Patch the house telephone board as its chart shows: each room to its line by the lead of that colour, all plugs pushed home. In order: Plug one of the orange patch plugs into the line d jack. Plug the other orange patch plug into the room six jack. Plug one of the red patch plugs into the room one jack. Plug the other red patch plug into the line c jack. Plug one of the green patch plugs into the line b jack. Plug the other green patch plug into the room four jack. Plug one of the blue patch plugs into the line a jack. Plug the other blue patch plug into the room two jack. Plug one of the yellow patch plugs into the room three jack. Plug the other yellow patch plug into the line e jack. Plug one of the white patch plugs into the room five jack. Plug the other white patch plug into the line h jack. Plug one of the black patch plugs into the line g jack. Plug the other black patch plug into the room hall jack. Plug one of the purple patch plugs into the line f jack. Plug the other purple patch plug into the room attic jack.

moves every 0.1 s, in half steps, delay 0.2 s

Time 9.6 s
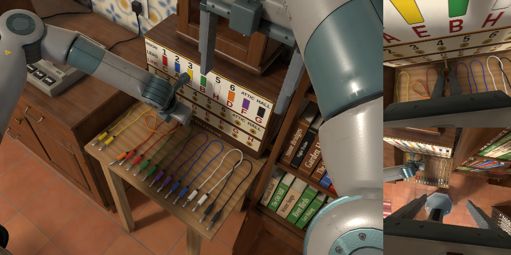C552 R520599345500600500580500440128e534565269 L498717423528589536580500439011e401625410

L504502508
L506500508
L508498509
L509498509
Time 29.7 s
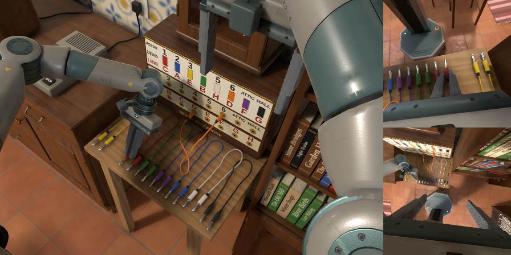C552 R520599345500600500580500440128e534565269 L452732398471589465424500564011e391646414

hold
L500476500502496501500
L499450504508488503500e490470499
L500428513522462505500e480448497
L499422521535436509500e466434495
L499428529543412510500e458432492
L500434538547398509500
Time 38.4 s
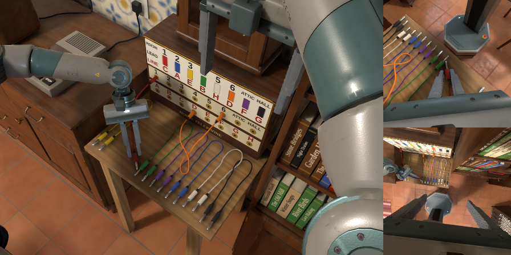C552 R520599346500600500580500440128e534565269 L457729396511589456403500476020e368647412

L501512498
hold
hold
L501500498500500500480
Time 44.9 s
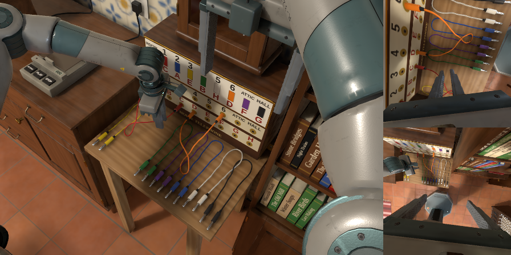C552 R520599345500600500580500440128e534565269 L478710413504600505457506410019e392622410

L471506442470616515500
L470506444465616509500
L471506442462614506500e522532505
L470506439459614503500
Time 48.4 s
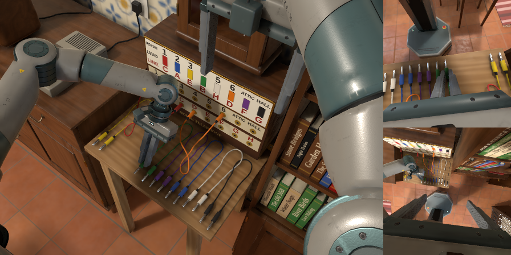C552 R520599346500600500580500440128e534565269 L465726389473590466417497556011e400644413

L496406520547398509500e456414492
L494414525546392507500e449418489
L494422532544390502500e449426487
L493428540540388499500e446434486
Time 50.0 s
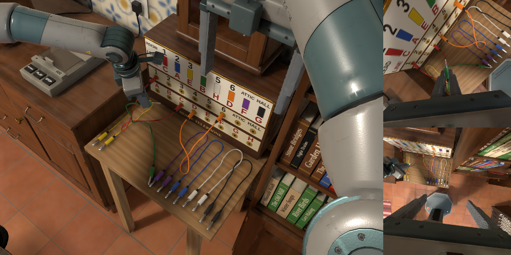C552 R520599345500600500580500440128e534565269 L468692422517596521528516405011e373614407

L528580568502420456500
L525604551500448468500
L520614534e525564519
L516600522501490492500e527552515
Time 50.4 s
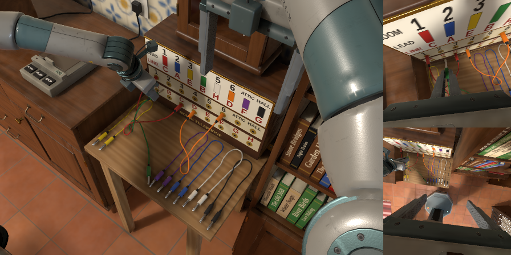C552 R519599345500600500580500440128e534565269 L472701435525591534575504434011e372620408

L512576515e526536511
L508542507
hold
L501504498
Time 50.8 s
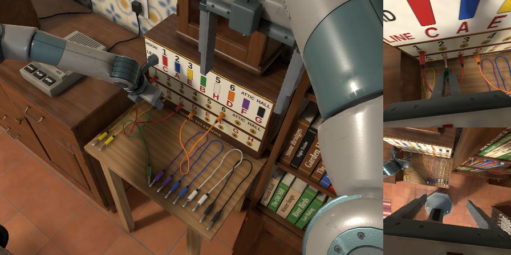C552 R520599346500600500580500440128e534565269 L475716440528589536580500439011e375629411

hold
hold
hold
L502498501
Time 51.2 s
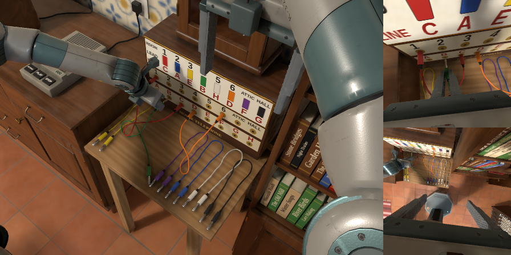C552 R519599345500600500580500440128e534565269 L475718440528589536580500439011e376630411

L504498506
L509498511
L514496515
L518496521
L523496525
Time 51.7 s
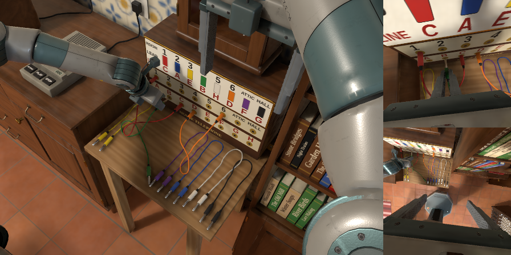C552 R519599345500600500580500440128e534565269 L476718441528589536580500439011e377630411

L526496530
L526496530
L524496529
L524496529
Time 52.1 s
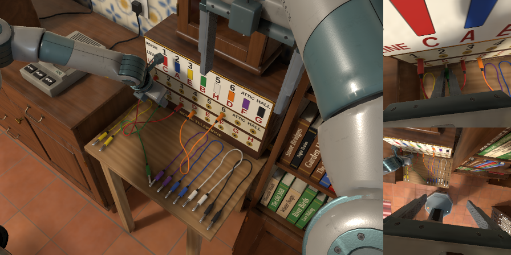C552 R519599345500600500580500440128e534565269 L479718445527589535580500440011e381630412

L521498526
hold
hold
hold
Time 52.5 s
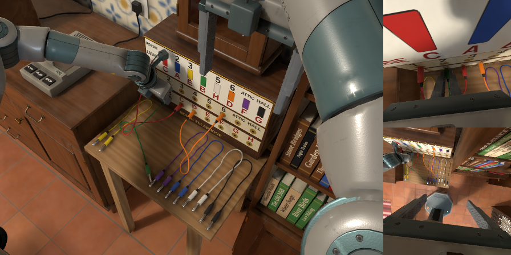C552 R519599345500600500580500440128e534565269 L481718447527590535580500440011e383631412

hold
L506496506
L501496498505500497510
L499496497505500497508
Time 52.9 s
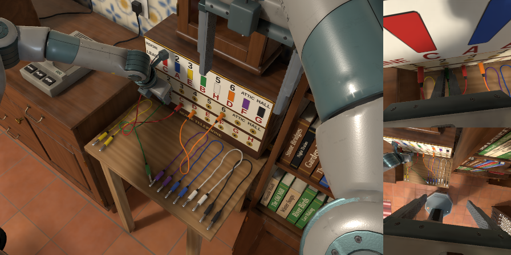C552 R519599345500600500580500440128e534565269 L481718447526590535580500440011e384631412

L497498495503500499500
hold
L496490492
L492472487e497482497
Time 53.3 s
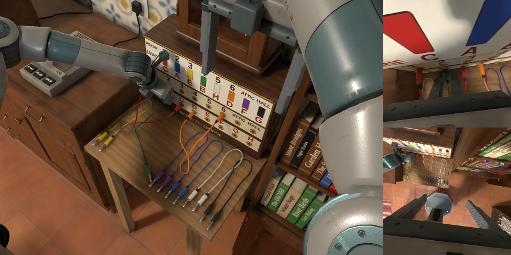C552 R520599346500600499580500440128e534565269 L482718448527589536580500439019e383631412

L485450474
L475420456
L465398435499506502500
L461398415496532513500
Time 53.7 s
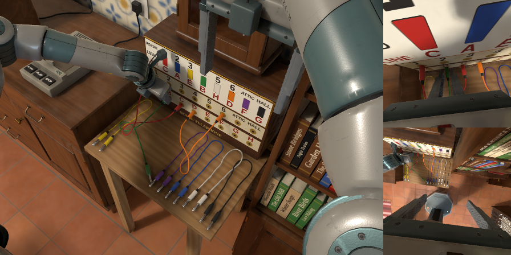C552 R520599346500600500580500440128e534565269 L480714446527589536580500440019e379627411

L460412398493564527500e464448482
L467446390489592534500e479464487
L475478386487606534500e487484494
L482508391486614529500e497506501
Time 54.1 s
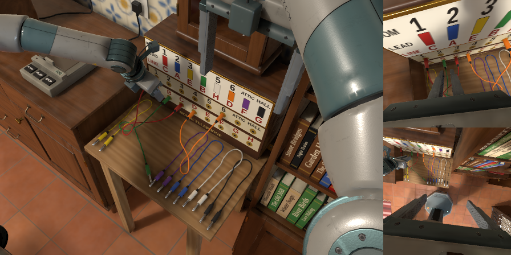C552 R519599345500600500580500440128e534565268 L474700435527591532571503429019e373621409

L485524394484616522500e506520506
L487534399482618515500e511530510
L491536402480616508500
L492538403481616500500
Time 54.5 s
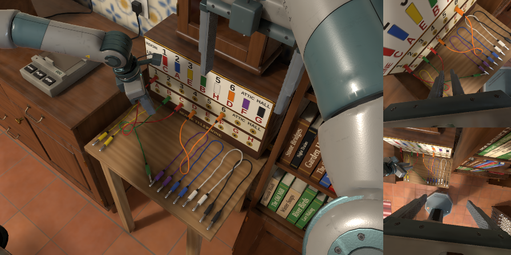C552 R520599345500600500580500440128e534565269 L470699415523597507508505400019e371621408

L494540403479616493500
L494544403479616487500
L498550404477612480500e523564514
L499560413479602476500e525566513
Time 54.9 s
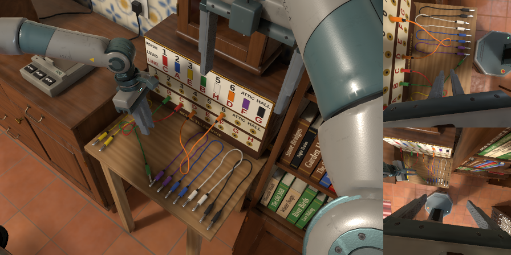C552 R520599345500600500580500440128e534565269 L469705402519597485453496412019e372627410

L499568428479588474500
L497566451485564480500
L497556470490540486500
L499536485
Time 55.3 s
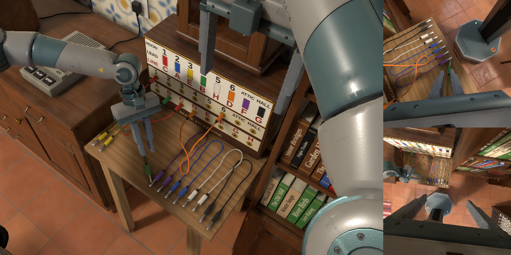C552 R520599345500600500580500440128e534565269 L469716387514591461409497459019e376640413

hold
hold
hold
L501498498
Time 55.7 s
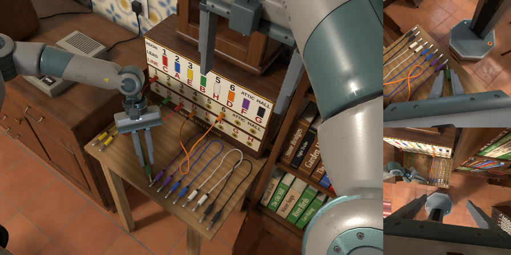C552 R519599345500600500580500440128e534565269 L469722384513589457405500470019e377643413

hold
L501510498
L499528497
L499544497
L499548497
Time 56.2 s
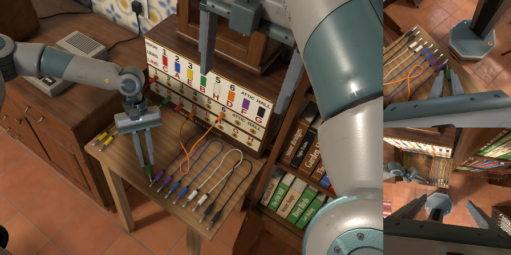C552 R520599345500600500580500440128e534565269 L469723384513589457405500470019e377644413

L501540498
L501530498
L501518498
hold
